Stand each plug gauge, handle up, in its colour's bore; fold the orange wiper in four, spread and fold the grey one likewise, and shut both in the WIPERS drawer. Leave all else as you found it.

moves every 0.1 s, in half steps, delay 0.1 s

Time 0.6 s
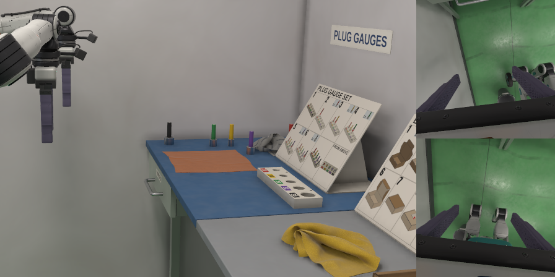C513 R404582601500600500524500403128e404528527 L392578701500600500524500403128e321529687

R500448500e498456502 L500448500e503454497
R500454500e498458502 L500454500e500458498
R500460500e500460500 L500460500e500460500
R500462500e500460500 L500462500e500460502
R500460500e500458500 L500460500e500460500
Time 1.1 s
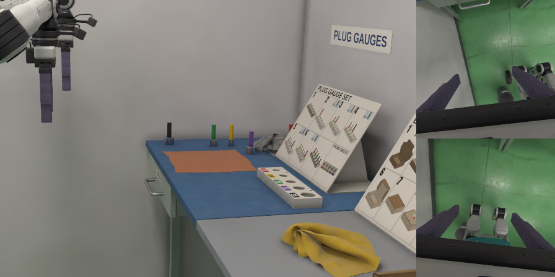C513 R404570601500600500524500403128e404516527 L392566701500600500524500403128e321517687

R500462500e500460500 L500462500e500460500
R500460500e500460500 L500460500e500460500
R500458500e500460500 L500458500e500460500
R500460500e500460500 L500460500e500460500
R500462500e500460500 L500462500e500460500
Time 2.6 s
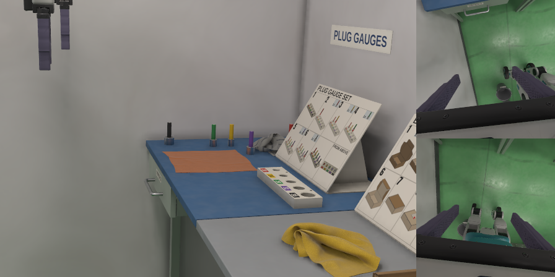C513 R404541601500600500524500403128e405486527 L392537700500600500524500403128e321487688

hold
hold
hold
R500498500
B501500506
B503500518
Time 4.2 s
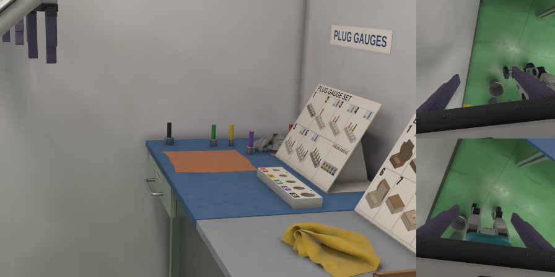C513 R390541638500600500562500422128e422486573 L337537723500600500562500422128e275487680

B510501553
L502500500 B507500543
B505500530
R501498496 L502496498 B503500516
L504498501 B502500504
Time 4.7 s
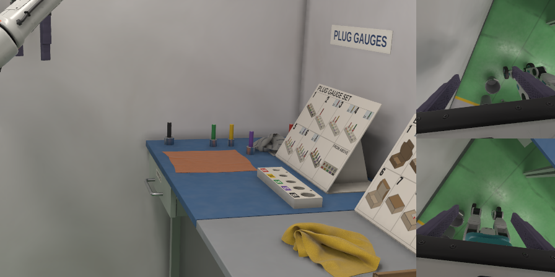C513 R380541650500600500574500433128e423486589 L314537726500600500574500433128e262487674

B507500494
R502500500 L502500498 B516500486
B525500479
B533499473
R504502501 L503502503 B541499467
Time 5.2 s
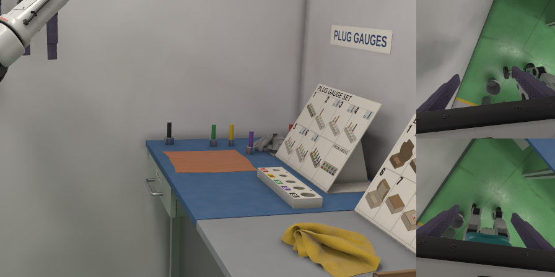C513 R390541653500600500571500430128e431486591 L327537732500600500571500430128e276487685

B547498461
B553498456
L504500501 B559497451
B563497447
B566497445
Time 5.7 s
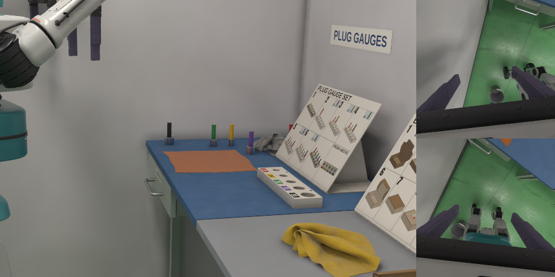C513 R423541662500600500559500419128e455486594 L375537750500600500559500419128e319487714

B568497443
R500500498 B569496442
B569496442
B568496444
B566497446
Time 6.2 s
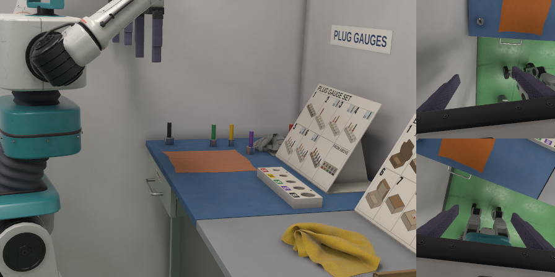C513 R469541665500600500540500408128e485486591 L441537762500600500540500408128e379487738

B562497448
B557497451
B552498456
B546499462
B539499468
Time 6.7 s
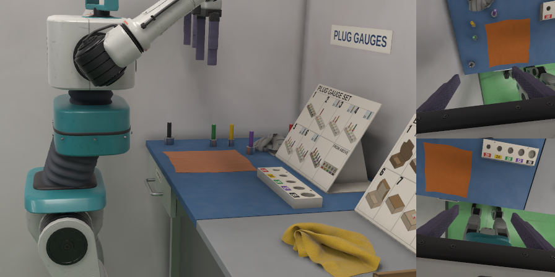C513 R508541660500600500522500403128e508486585 L498537760500600500522500402128e430487748

B532499474
R496498499 L496498499 B524499480
B515500487
R495498503 L494500501
R495498503
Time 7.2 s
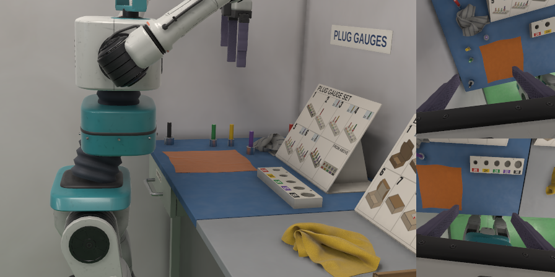C513 R524541655500600500514500401128e517486582 L522537756500600500514500401128e449487750

hold
hold
L504500501
hold
hold
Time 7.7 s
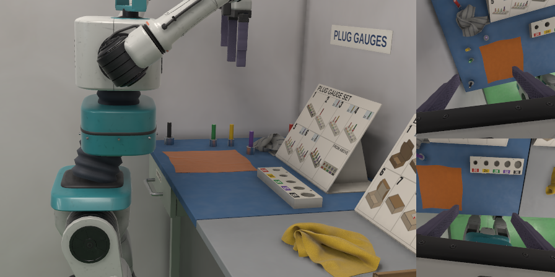C513 R523541656500600500515500401128e516486582 L521537756500600500515500401128e448487750

hold
hold
R495500476500490500500 L487504513509496498460
R490500451500480500500 L470508532519490496460
R483498420500468500500 L450514550529486490460
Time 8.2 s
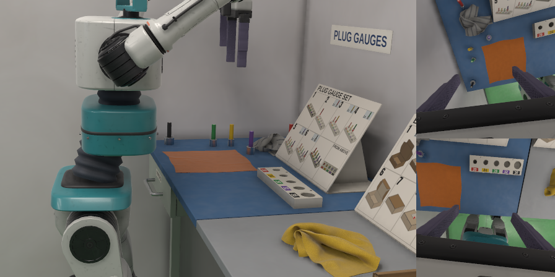C513 R522541651500600500522500402128e518486576 L518538760501600507518506402128e444488751

R479498399500458500500 L435520561536484485500
R477500384500452500500e504516388 L436522559533488483460e413562530
R476500378498450502500e497522385 L448518550526492483460e425568524
R475500382498452502500e491528393 L464512535522496484471e437556515
R478500395498456502500e488530407 L476508525520500484500e445534500
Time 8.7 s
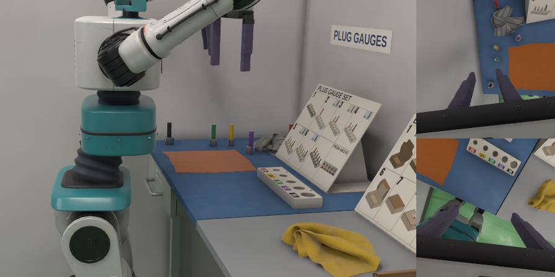C513 R516541620501600501561500421128e518491547 L504542773516593534530528409042e422504758

R483500418498466502500e487526431 L481502520518502485500e443514491
R488500444498476502500e490518455 L484498519516502483500e444510485
R494500472 L487504520513502478500e436516482
L489512520508504475500
L494524519505506470500
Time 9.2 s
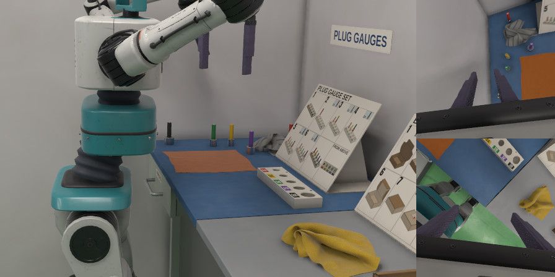C513 R513541607500600501575500434128e516495535 L500544779535582545534534412042e405509754

L502534519502506466500
L513542517498508463500
L523550517496508462500
L539560517494508462500
L555568518492506463500
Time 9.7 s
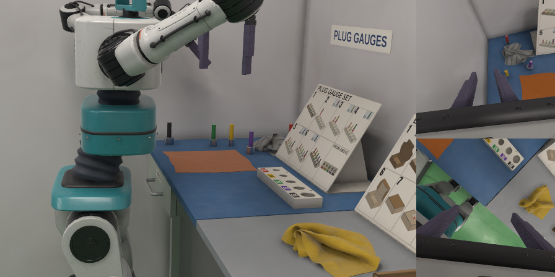C513 R513541607500600500575500433128e516495535 L505556784564566541538519409042e388517745

L574578518488504471500
L590584518484500478500e558538552
L600582518484494490500e590540565
L603578517483490502500e612538566
L601570516484484515500
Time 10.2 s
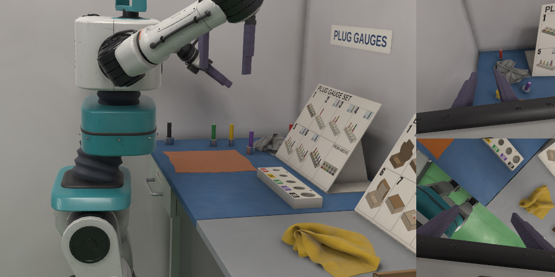C513 R513541608500600500575500433128e516495536 L529577789573560533541500409042e406527758

L593562515485480521500
L572546508489482520500
L549530503494488517500
L540518503498492510500
L548514505499496504500
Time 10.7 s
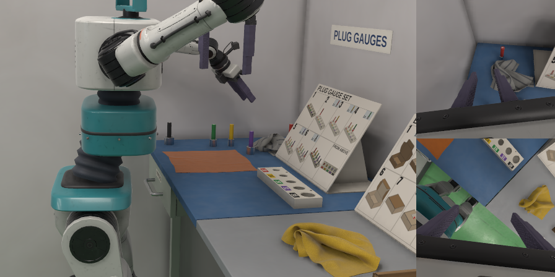C513 R513541607500600500575500433128e516495536 L547588791558573536552500415042e433533765

L570518509
L592522512
L607524516
L611526515e616520477
L606524513e607512469
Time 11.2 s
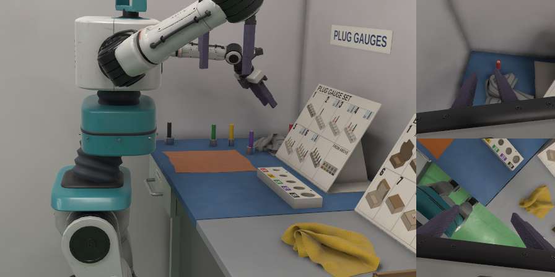C513 R513541608500600500575500433128e516495536 L572594794557574536553500415042e459539762

L593520513e600514463
L572514510
L548510507
L523504505
hold
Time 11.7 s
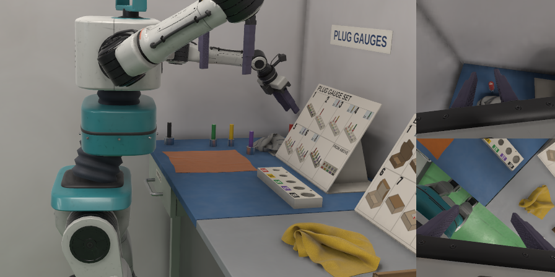C513 R513541607500600500575500433128e516495536 L589598796558573536553500415042e477542754

hold
hold
hold
L504518499
L511536498
L515554497
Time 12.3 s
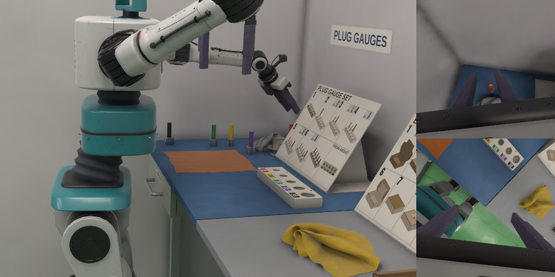C513 R513541607500600500575500433128e516495536 L590600796558573536553500415042e479543753

L515562497
L511562498
L504554499
L502544500
L500534500
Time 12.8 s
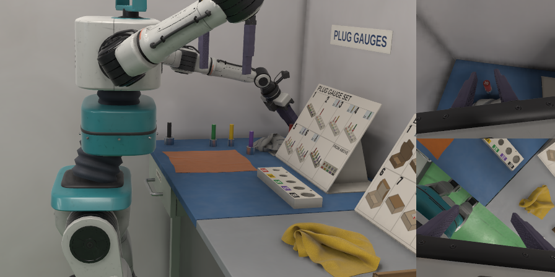C513 R513541607500600500575500433128e516495536 L592616796558573536553500415042e484550748

L500518500
hold
L500498500
hold
L500500500500500500460
L500500500500500500460
L500500500500500500460
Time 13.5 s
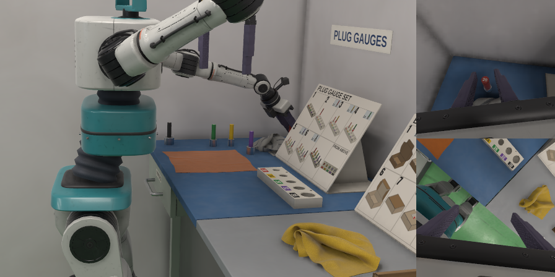C513 R513541607500600500575500433128e516495536 L592619796558573536553500415042e484552747

hold
L500500500500500500477
hold
L500496500
L500478500
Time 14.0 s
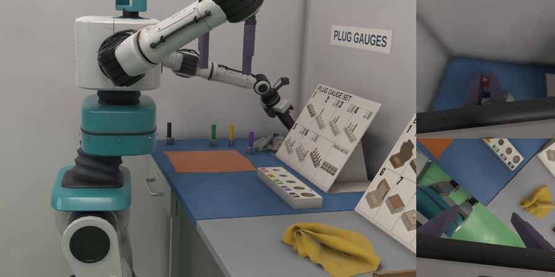C513 R513541607500600500575500433128e516495536 L592619796558573536553500415015e484551748

L500454500
L498426500e483462521
L490408498500502500500e473454529
L461408493500506500500
L428422490500510500500
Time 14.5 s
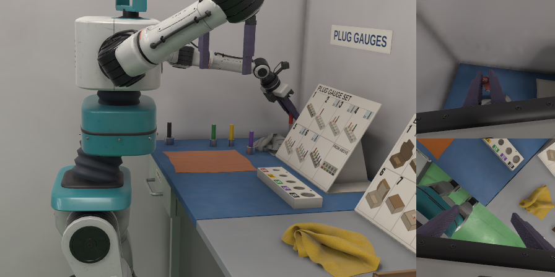C513 R514541607500600500575500433128e516495536 L589600795558573536551501414015e476542755

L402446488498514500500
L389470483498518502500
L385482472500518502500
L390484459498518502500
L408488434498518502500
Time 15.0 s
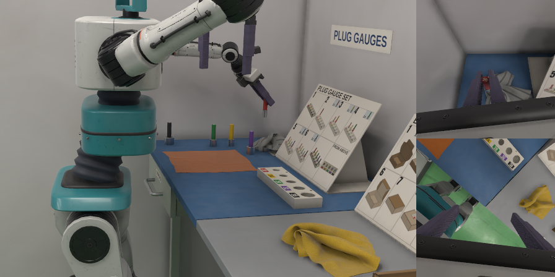C513 R513541608500600500575500433128e516495536 L560590789563573527539500408015e443536765

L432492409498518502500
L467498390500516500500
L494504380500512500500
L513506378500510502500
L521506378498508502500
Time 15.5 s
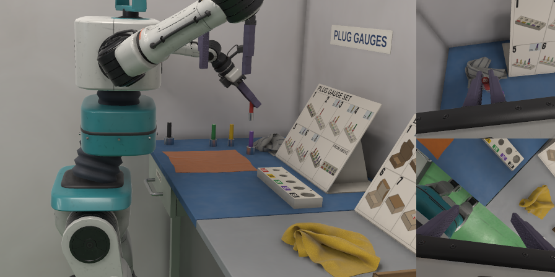C513 R513541607500600500575500433128e516495536 L552589760566573519527501404000e435534765

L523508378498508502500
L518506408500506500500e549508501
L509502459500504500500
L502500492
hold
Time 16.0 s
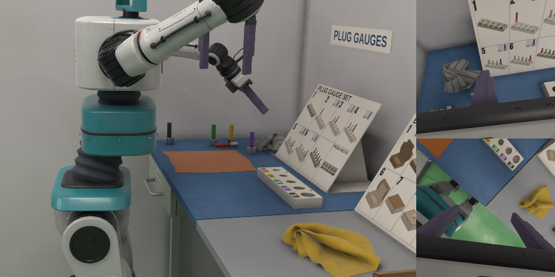C513 R513541607500600500575500433128e516495536 L556590741566573516523500403000e444536765

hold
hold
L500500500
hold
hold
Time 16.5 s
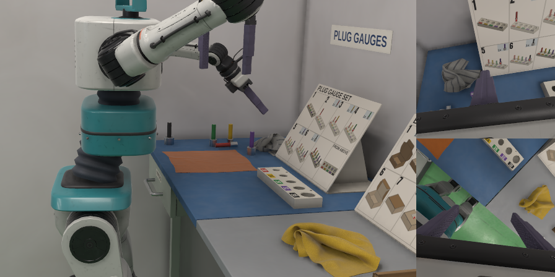C513 R513541607500600500575500433128e516495536 L556590741566573515522500403000e444536765

hold
hold
L489504522498496508540
L475508546496490518540
L461514573492484527540
L448518595488480534540
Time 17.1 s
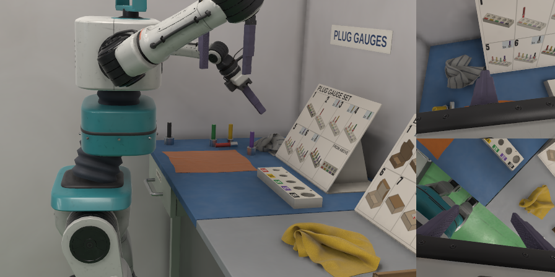C513 R513541607500600500575500433128e516495536 L552591748559579517527500404000e443535765

L439520607485478540538
L437518609485476542500
L440516603484476537500
L447514593484480533500
L458512569488484526500
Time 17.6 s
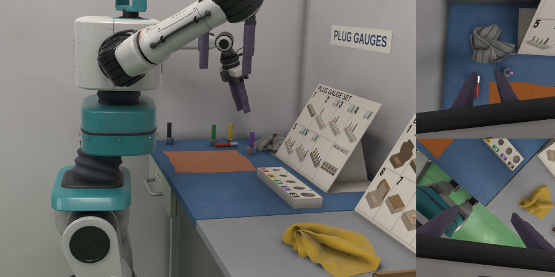C513 R513541607500600500575500433128e516495536 L536596777524596512547499412042e445535765

L472508543492490517500
L487504522498494510500
L496500509
hold
L500500500
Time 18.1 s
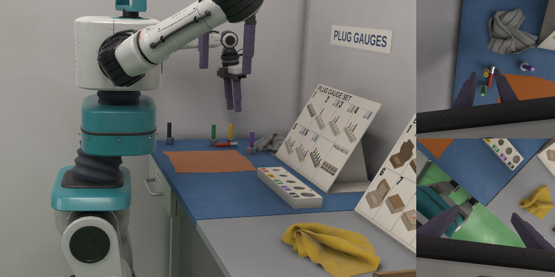C513 R513541607500600500575500433128e516495536 L531598785512599508553500415042e449535765

L500504500
L498520500
L495540497
L495560497
L493570496
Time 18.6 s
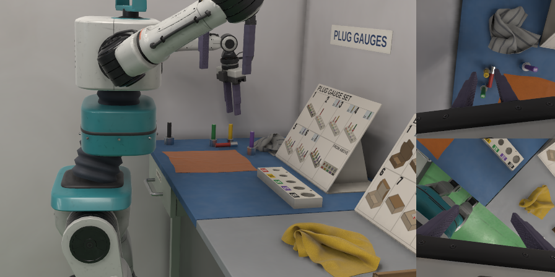C513 R513541607500600500575500433128e516495536 L530604784512599508553501415042e448537765

L495568497
L498558500e500502500
L500548500
L502536500
L500520500
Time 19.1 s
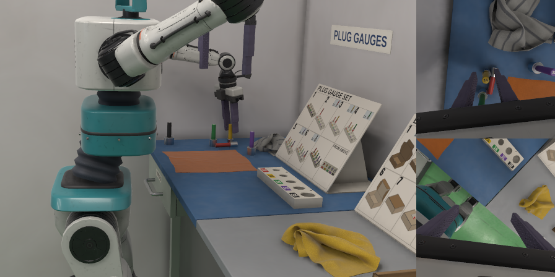C513 R513541607500600500575500433128e516496536 L529620784512599508553501415042e449538765

hold
hold
L500500498500500500460
L500500500500500500460
L500500500500500500460
hold
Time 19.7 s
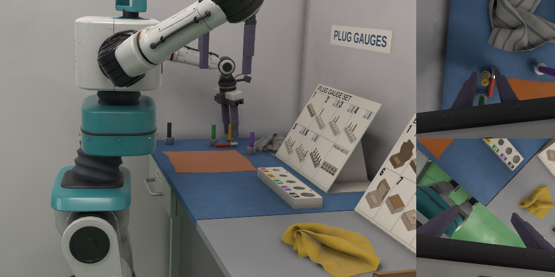C513 R513541607500600500575500433128e516496536 L529621784512599508553501415042e449539765

hold
L500500500500500500477
hold
hold
L500496500
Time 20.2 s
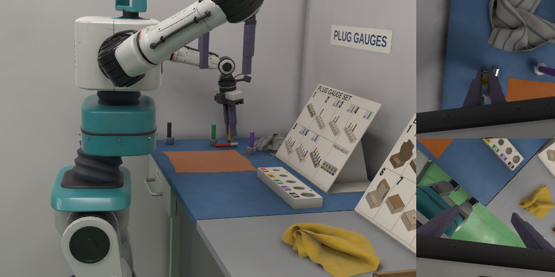C513 R513541607500600500575500433128e516496536 L529621784512599508553501415015e449539765

L500476500
L500450500
L500420500
L501396496
L507390477
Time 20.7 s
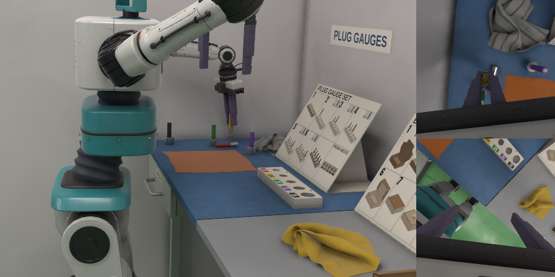C513 R513541608500600500575500433128e516496536 L529605784513599508553500415015e447536765

L515400450
L526438418
L536476391
L541500378
L540506378e554498489
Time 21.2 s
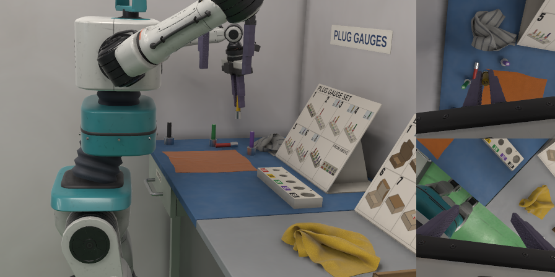C513 R513541607500600500575500433128e516496536 L537591760512599509553501415015e455535764

L537506379
L540504378
L540506378
L538506377
L537504379e576498462
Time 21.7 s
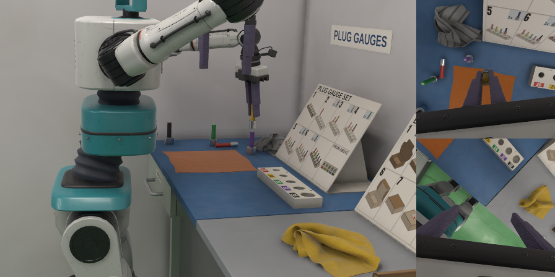C513 R513541607500600500575500433128e516495536 L547593727512599509553501415015e474536757

L539504380
L539504380
L540504378
L539504380
L537504381
